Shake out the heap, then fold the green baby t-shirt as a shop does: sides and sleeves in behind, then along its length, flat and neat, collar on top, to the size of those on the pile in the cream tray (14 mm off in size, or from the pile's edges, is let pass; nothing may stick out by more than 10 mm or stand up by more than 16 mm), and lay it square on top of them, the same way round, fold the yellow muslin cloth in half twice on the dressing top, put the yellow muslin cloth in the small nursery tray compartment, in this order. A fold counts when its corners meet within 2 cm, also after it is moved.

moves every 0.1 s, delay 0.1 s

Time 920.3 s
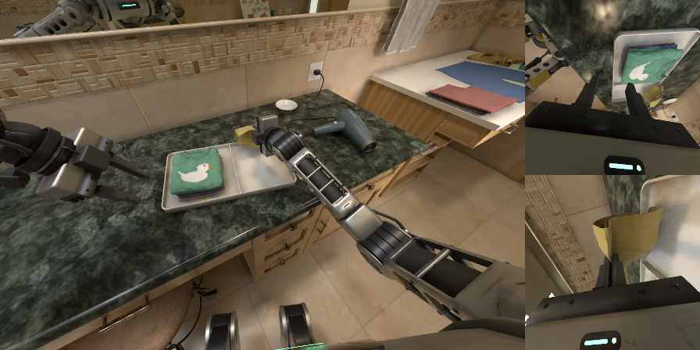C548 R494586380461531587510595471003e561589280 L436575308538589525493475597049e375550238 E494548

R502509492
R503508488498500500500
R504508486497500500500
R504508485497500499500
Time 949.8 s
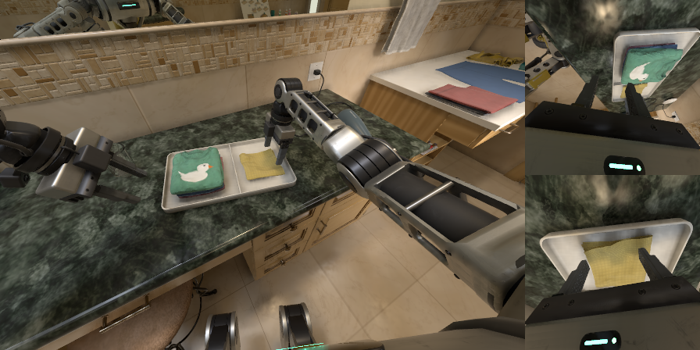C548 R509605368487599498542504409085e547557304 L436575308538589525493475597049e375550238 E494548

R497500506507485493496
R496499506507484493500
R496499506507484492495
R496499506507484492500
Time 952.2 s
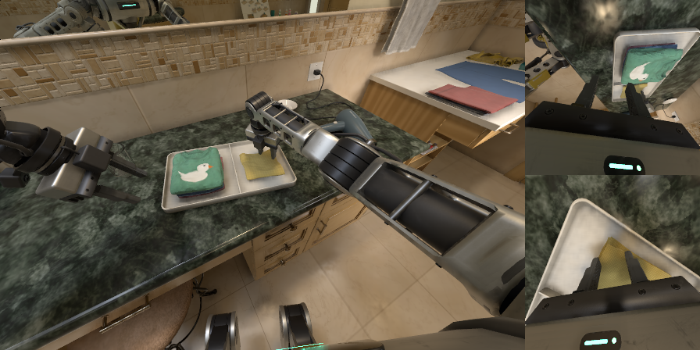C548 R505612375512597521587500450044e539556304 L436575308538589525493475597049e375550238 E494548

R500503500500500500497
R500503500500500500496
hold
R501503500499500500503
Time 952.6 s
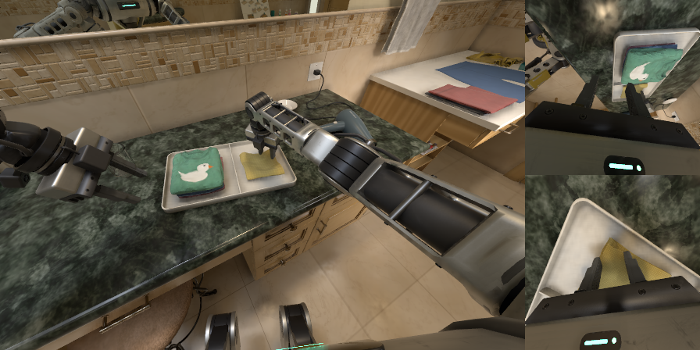C548 R505612375512597522587500450040e539556304 L436575308538589525493475597049e375550238 E494548

R501503500499500500497
hold
hold
hold
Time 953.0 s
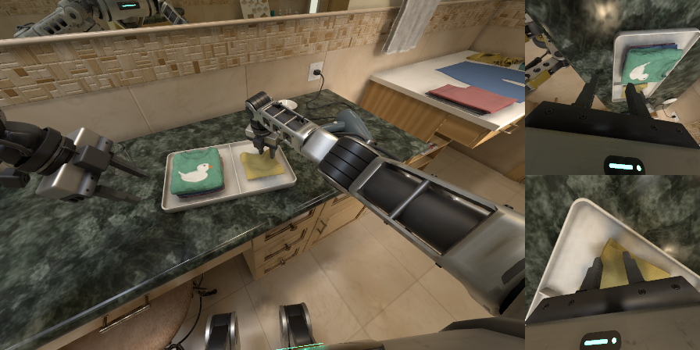C548 R505612375512597521587500450037e539555304 L436575308538589525493475597049e375550238 E494548

R501503499500500500496
hold
hold
hold
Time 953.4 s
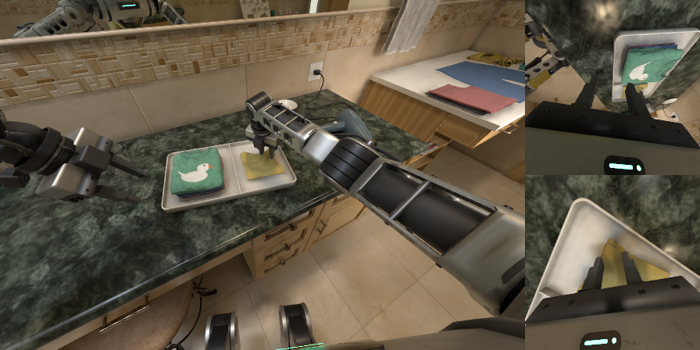C548 R505612375512597521587500450033e539556304 L436575308538589525493475597049e375550238 E494548

R501503500500501500493
hold
hold
hold
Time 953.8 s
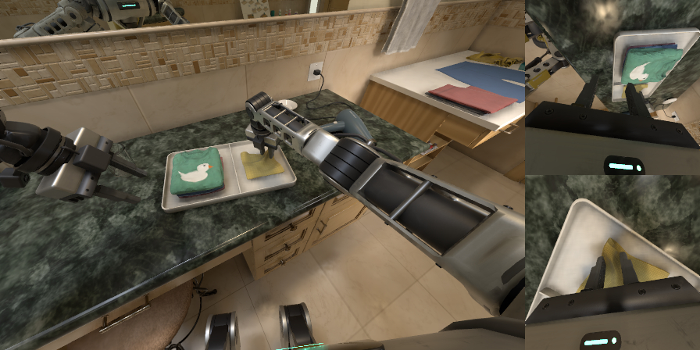C548 R505612375512597522586501450027e539556304 L436575308538589525493475597049e375550238 E494548

R501503500499500500493
hold
hold
hold
R500503499500500500494
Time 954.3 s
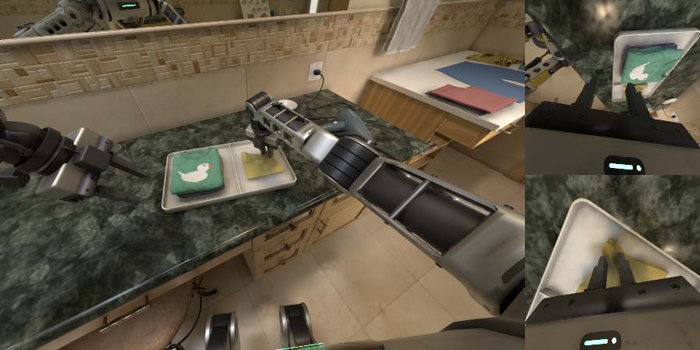C548 R505612375512597521586500450020e539555304 L436575308538589525493475597049e375550238 E494548

hold
hold
R501503500
R501503500500500499496
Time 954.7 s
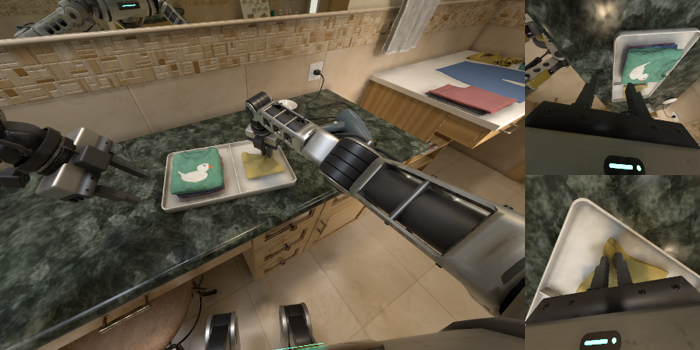C548 R505612375512597521587500450014e539556303 L436575308538589525493475597049e375550238 E494548

hold
R501503499499500500500
hold
R501503500499500500497
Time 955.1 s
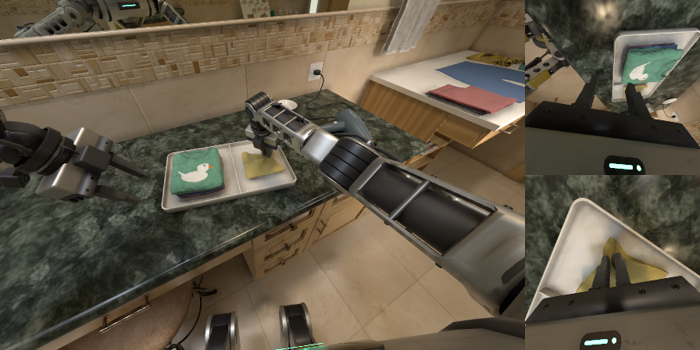C548 R505612375512597521587500450011e539555303 L436575308538589525493475597049e375550238 E494548

hold
R501502500500500500504
hold
hold
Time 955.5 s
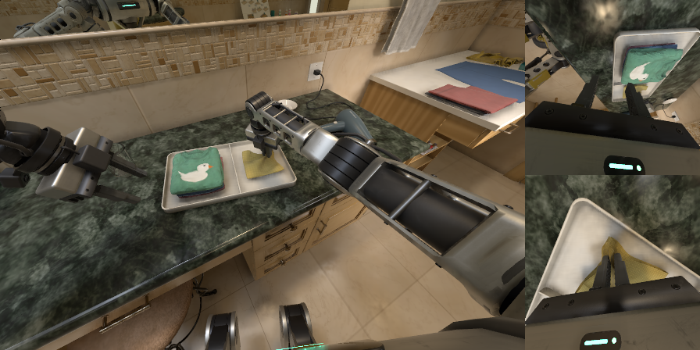C548 R505612375512597521587500450009e539555303 L436575308538589525493475597049e375550238 E494548

R500503500500501500497
hold
R501502499500500500507
hold
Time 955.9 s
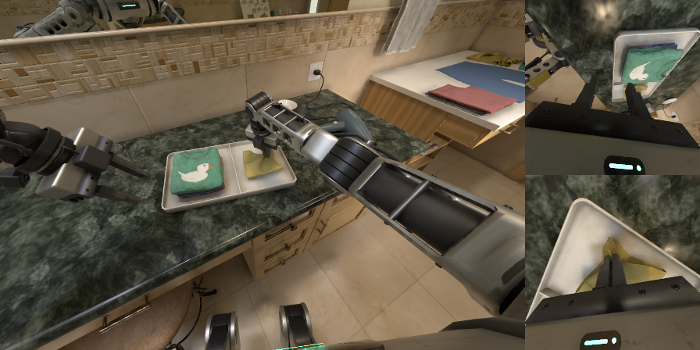C548 R505612375512597521587500450009e539556303 L436575308538589525493475597049e375550238 E494548

R501502500499500500497
hold
R500502500500500500507
hold
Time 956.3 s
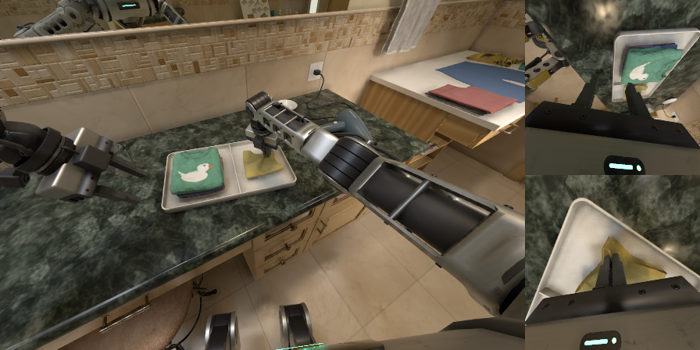C548 R505612375512597521587500450009e539555303 L436575308538589525493475597049e375550238 E494548

hold
R501502500500500499497
hold
R501502500500500500504
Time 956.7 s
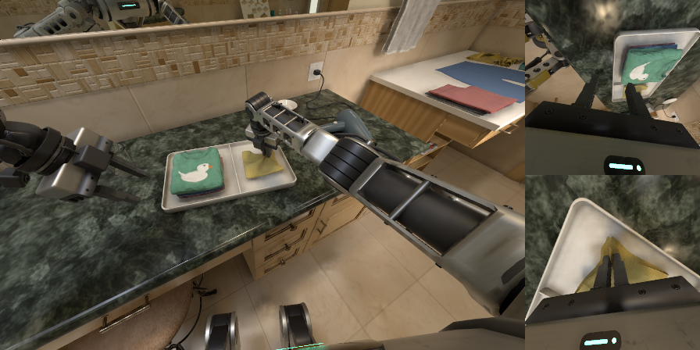C548 R505612375512597521587500450003e539556303 L436575308538589525493475597049e375550238 E494548

hold
hold
R501503500499500500505
hold
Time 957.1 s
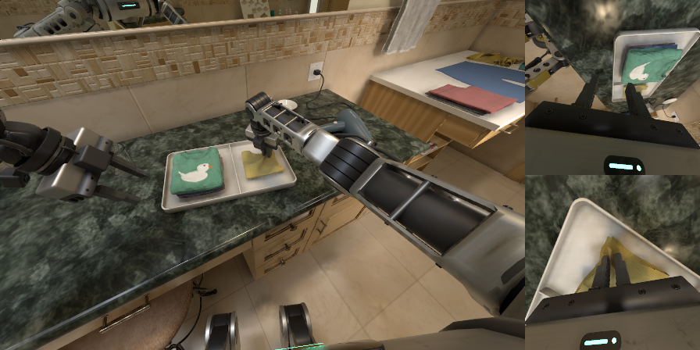C548 R505612375512597521587500450016e539556304 L436575308538589525493475597049e375550238 E494548

R500502500500501500506
hold
R501503500500500500506
hold
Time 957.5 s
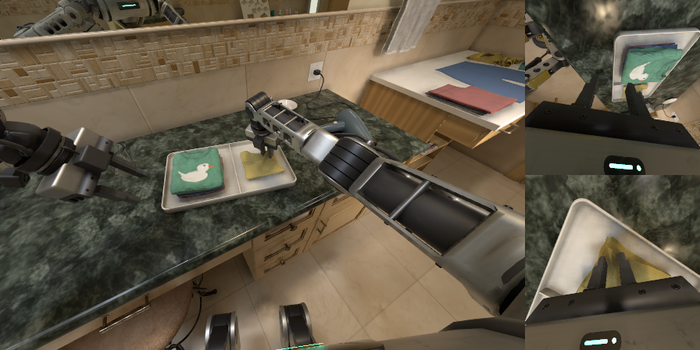C548 R505612375512597521586500450027e539556303 L436575308538589525493475597049e375550238 E494548

R501502499499500500506
hold
R500503500500500500506
hold
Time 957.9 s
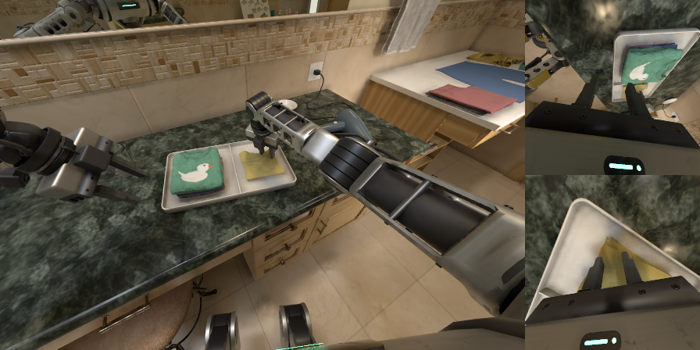C548 R505612375512597521587500450039e539556304 L436575308538589525493475597049e375550238 E494548

R500502500500500500504
hold
R501503500500500500503
hold
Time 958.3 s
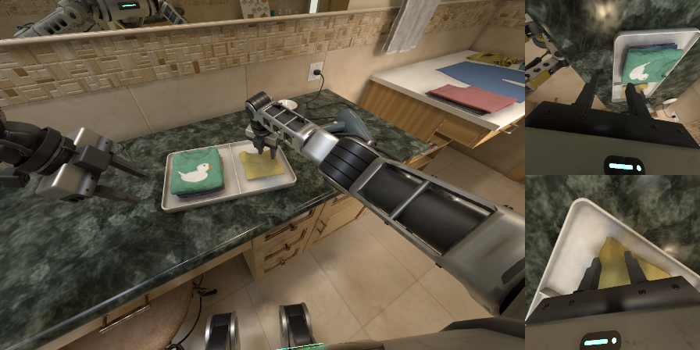C548 R505612375512597521587500450045e539556303 L436575308538589525493475597049e375550238 E494548

hold
R501502499
R501501499
hold
R500499500499500500503
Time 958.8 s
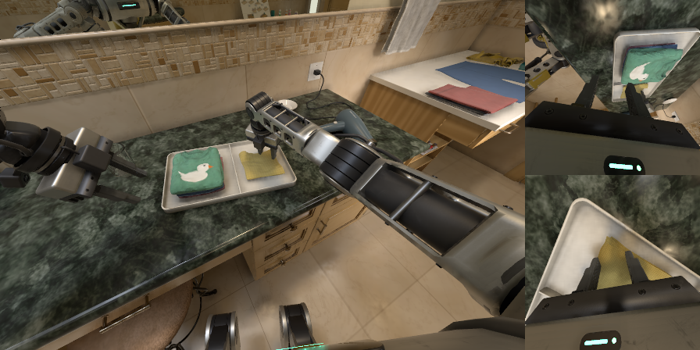C548 R505612375512597521587500450045e540556303 L436575308538589525493475597049e375550238 E494548

R500497500
R500494500
R500490500
R500487500
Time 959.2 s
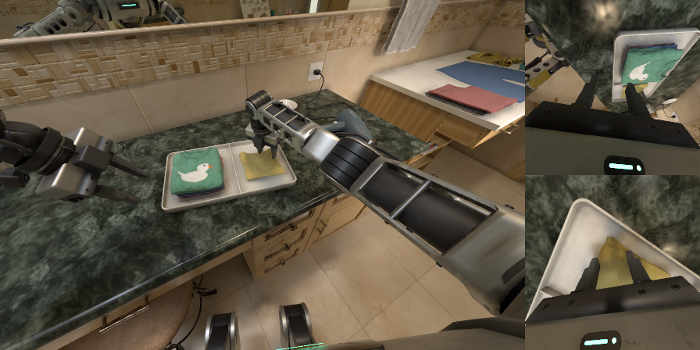C548 R505610375512597521587500450048e540555304 L436575308538589525493475597049e375550238 E494548

R500487500
R500488500500500500503
R500489500
R500492500
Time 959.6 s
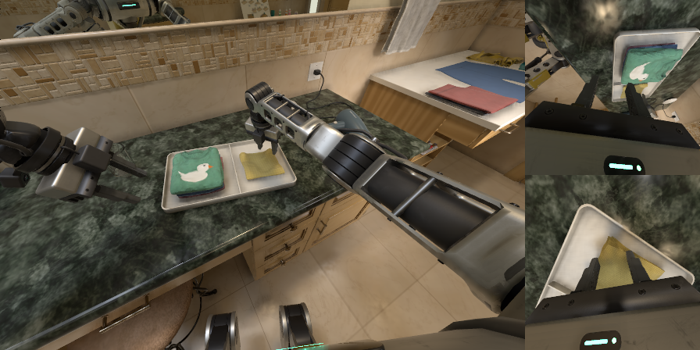C548 R505604375512597521587500450051e541554305 L436575308538589525493475597049e375550238 E494548

R500495501
hold
R500500500
hold
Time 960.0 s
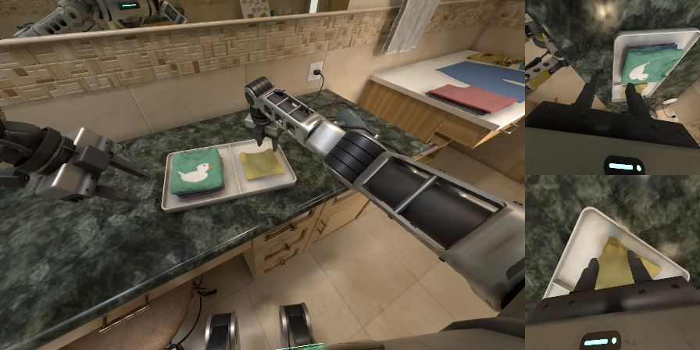C548 R505603375512597521587500450051e541553305 L436575308538589525493475597049e375550238 E494548

hold
hold
R500501500500504501500
R499501500500508502500
R499501500501510504500
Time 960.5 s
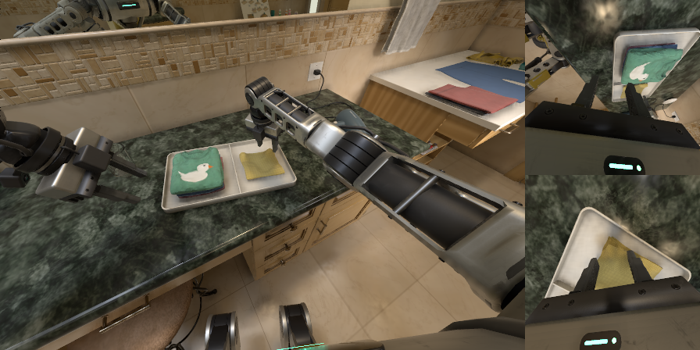C548 R505603375512597520584501445051e540553305 L436575308538589525493475597049e375550238 E494548

R499500500501511504500
R500501499500513504500
R499501500500514505497
R499502500500515506500
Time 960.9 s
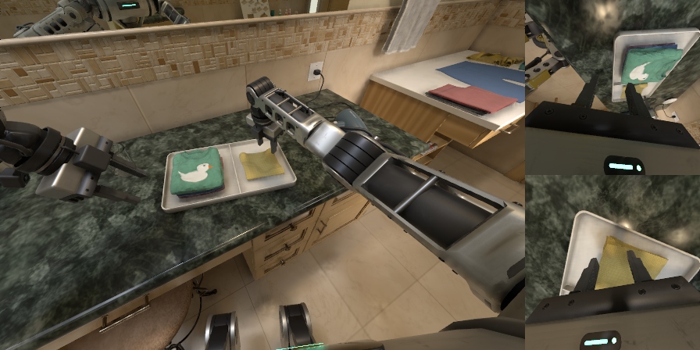C548 R505603375509598519572507431048e541554304 L436575308538589525493475597049e375550238 E494548

R499502500500515506500
R499502499499516505500
R499502499499517505500
R499501500499518506500
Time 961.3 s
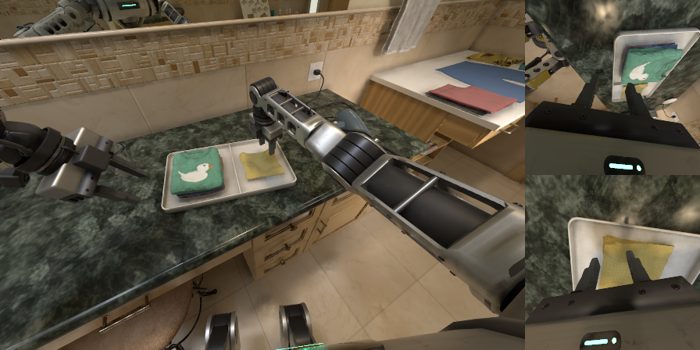C548 R504604374505599516552511416048e540554304 L436575308538589525493475597049e375550238 E494548

R499501500499518506500
R499502500499518506500
R499502499499518505500
R499502499498519505500
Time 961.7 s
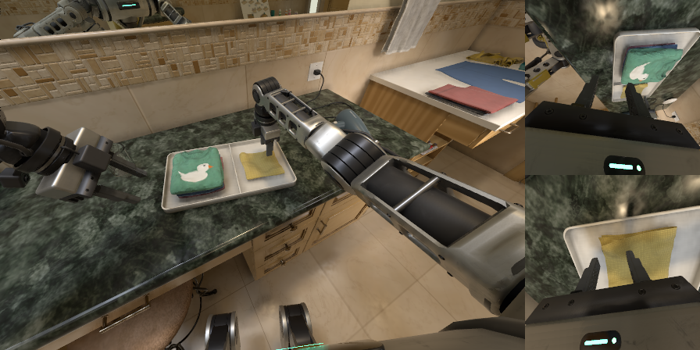C548 R504605374500599514527514405048e540554304 L436575308538589525493475597049e375550238 E494548

R499502499498519506497
R499501500498518506500
R500502500498517505500
R498501500498517504500
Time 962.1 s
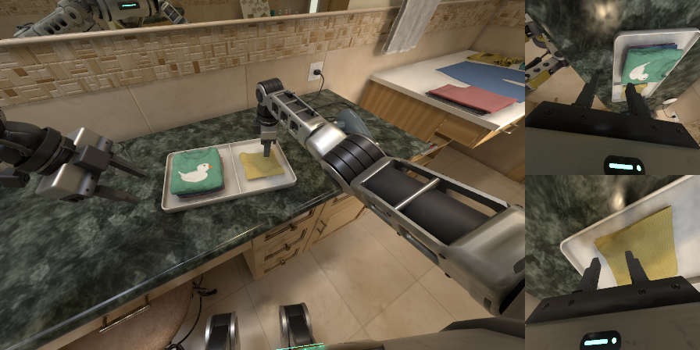C548 R504605374496599512499512401045e540554304 L436575308538589525493475597049e375550238 E494548

R499501500497517504500
R499501500497516504500
R499501500498515504500
R499501500498515504500
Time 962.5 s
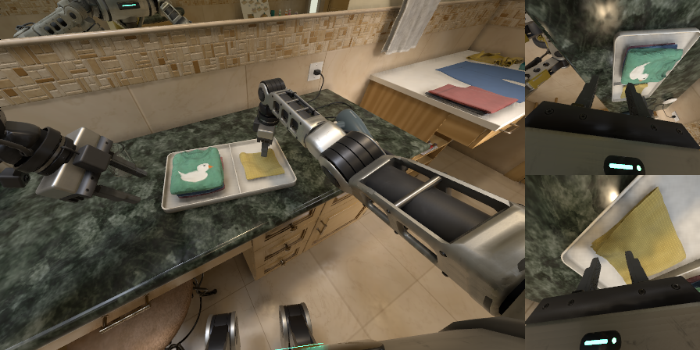C548 R503606374492599509474507404045e539554304 L436575308538589525493475597049e375550238 E494548

R499501500498514503500
R499501500498512503500
R499501499498510503500
R500501499498509502500
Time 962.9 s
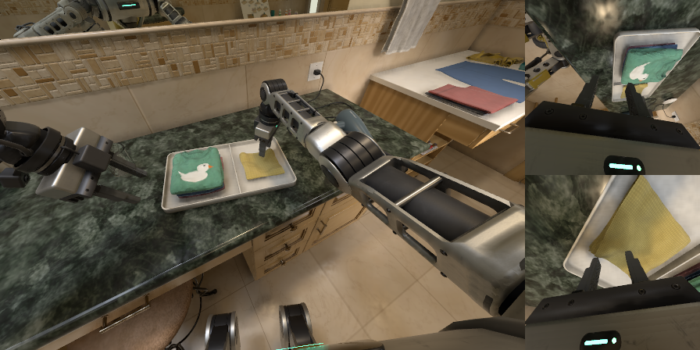C548 R503606374489599508456502410045e539554304 L436575308538589525493475597049e375550238 E494548

R500501500498508502500
hold
hold
hold
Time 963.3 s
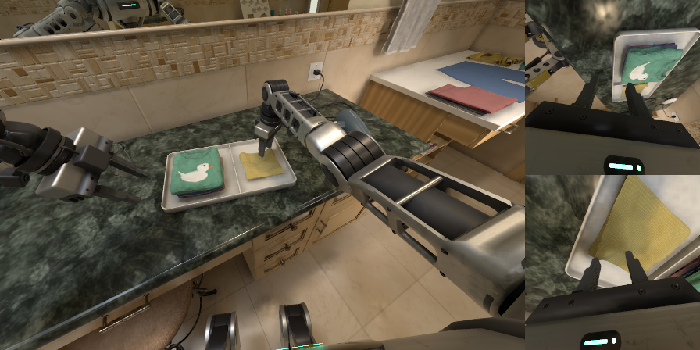C548 R503607374488599507450500413045e539553304 L436575308538589525493475597049e375550238 E494548

R500502500
R500504500
R499505500
R499506500
R499506501
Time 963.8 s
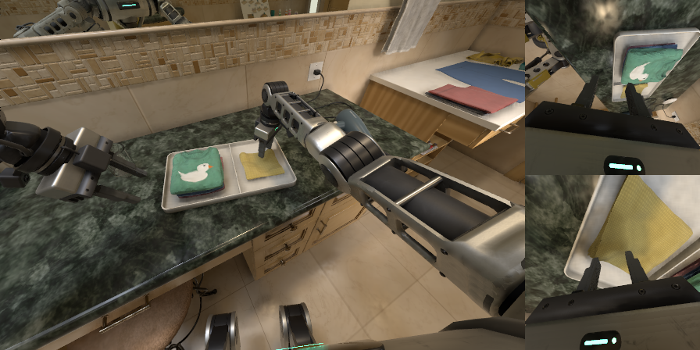C548 R502608374488599507450500413045e538553304 L436575308538589525493475597049e375550238 E494548

R500506501
R500505500
R500504500
R500504500
